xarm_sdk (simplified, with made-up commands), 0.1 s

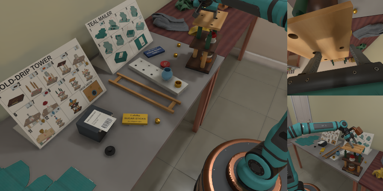R 610 -323 296, 11 -60 -79, 98 18 0, 79. Camera 210 736 821, 42 -55 -72, -80 -60 0
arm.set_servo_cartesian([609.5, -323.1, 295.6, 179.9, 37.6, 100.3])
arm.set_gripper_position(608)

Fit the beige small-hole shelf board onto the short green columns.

arm.set_servo_cartesian([606.4, -328.3, 281.1, 180.1, 37.7, 100.3])
arm.set_gripper_position(532)
